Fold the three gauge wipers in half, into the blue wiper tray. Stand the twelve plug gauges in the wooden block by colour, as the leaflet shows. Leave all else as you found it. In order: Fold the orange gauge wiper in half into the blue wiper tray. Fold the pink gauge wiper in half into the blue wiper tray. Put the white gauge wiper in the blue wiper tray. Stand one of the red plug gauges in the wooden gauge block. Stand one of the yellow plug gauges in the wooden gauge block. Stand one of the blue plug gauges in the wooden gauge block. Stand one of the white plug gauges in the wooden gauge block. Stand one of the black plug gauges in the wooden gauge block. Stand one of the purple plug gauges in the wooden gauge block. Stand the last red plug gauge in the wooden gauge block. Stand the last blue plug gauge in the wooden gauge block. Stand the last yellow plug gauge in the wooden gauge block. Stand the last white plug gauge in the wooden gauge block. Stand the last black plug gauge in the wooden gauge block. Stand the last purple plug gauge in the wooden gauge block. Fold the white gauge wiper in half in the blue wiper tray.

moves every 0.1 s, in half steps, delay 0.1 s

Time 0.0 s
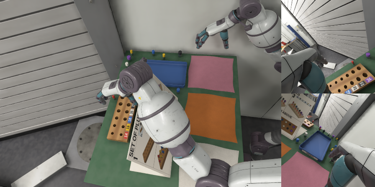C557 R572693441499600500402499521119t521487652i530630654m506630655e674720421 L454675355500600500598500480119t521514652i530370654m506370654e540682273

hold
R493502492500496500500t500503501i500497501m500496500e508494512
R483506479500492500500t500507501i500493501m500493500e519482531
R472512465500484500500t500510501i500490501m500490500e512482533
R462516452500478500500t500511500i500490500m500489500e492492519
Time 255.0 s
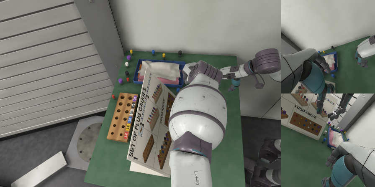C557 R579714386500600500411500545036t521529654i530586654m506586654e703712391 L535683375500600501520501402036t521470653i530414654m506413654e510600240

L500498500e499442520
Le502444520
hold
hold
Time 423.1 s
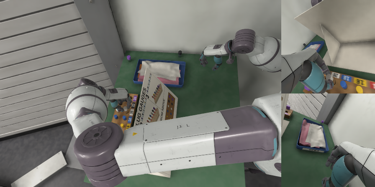C557 R569714424500600500426500567036t521529654i530586654m506586654e690712396 L449718370506599490413500450003t523458653i525425655m508444579e465609281

L500502500
L500502500
hold
L502502501
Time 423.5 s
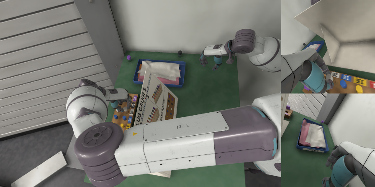C557 R569714424500600500426500567036t521529654i530586654m506586654e690712396 L449719370506599490413501450003t523458653i525425655m508444579e465610281

hold
L500504500
L500504500
L500506500
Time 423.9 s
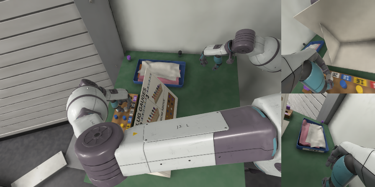C557 R569714424500600500426500567036t521529654i530586654m506586654e690712396 L449719370506599490413500450003t523458653i525425655m508444579e465610281

L500506500
L500508500
L500510500
L500510500
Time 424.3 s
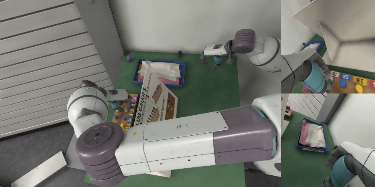C557 R569714424500600500426500567036t521529654i530586654m506586654e690712396 L449721370506599490413501450003t523458653i525425655m508444579e465611282

L500508500
L500506500
L500504500
L500504500
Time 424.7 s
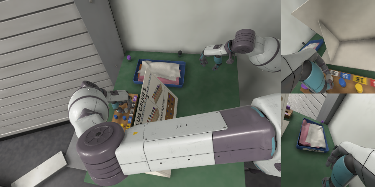C557 R569714424500600500426500567036t521529654i530586654m506586654e690712396 L449723370506599490413501450003t523458653i525425655m508444579e465612282

hold
L500502500
L500502500
L500504500
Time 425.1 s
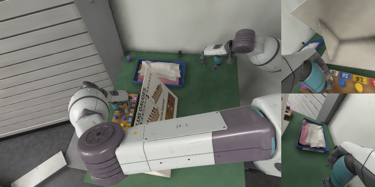C557 R569714424500600500426500567036t521529654i530586654m506586654e690712396 L449723370506599490413501450003t523458653i525425655m508444579e465612283

hold
L500500500
hold
hold
hold
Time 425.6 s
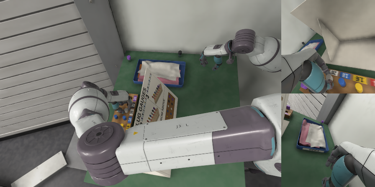C557 R569714424500600500426500567036t521529654i530586654m506586654e690712396 L449723370506599490413501450003t523458653i525425655m508444579e465612282

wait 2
Lt504480493i502520493
Lt501492498i500508498
Lt500501500i501500500
Li501500500
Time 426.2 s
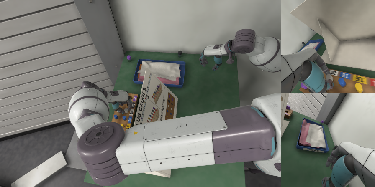C557 R569714424500600500426500567036t521529654i530586654m506586654e690712396 L449723370506599490413501450004t523459653i525424655m508444579e465612282

Li500499500
Lt500500499
Lt500502500i499498500
Lt500507500i499494499m500501503
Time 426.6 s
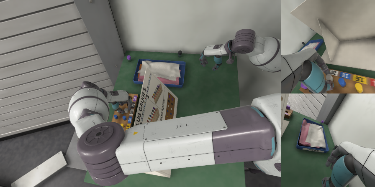C557 R569714424500600500426500567036t521529654i530586654m506586654e690712396 L449723370506599490413501450007t523461653i525422655m508444579e465612282

Lt499507500i498493499m500501507
Lt499504500i499496500m500500507
Lm500500508
Lm500500503
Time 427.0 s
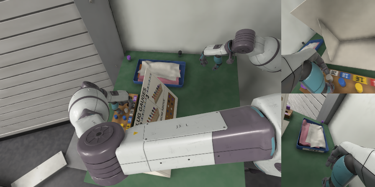C557 R569714424500600500426500567036t521529654i530586654m506586655e690712396 L449723370506599490413500450016t522467653i523416655m508445585e465612282

Li499501500m500500503
L500494500m500500503
L500486500
L500474500m500500503
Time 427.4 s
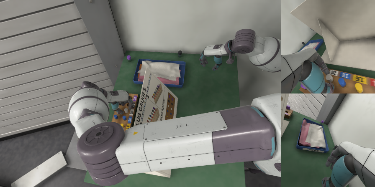C557 R569714424500600500426500567036t521529654i530586654m506586654e690712396 L449723370506599490413501450015t522467653i523417655m509445589e465612282

L500468500t499500500m500500502
L500468500
L500474500m500500501
L500484500
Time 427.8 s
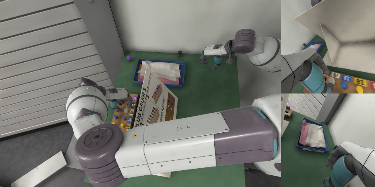C557 R569714424500600500426500567036t521529654i530586654m506586654e690712396 L449717370506599490413500450015t521467653i523417655m509446592e465610280

L500492500
hold
hold
L503496515503500502500t500501500i500499500
